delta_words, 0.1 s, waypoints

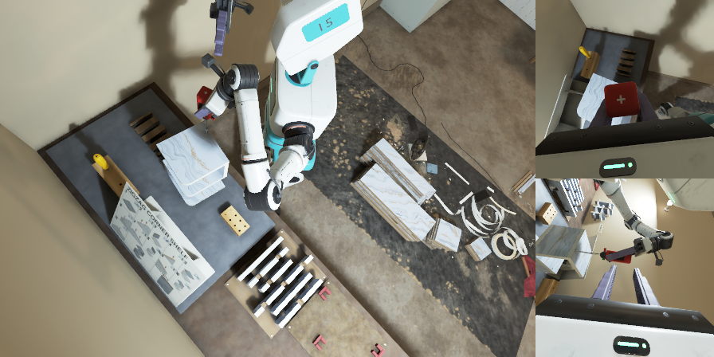R -17 784 716, -7 0 -100, 0 -100 0, 40. L -53 844 520, -40 90 18, 41 0 91, 42. Base. Camera 1317, 17 93 33, 98 -18 0

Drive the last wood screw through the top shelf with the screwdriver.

R left 1 down 1 tipright 1 L right 0 cw 1 close 10 B500500500
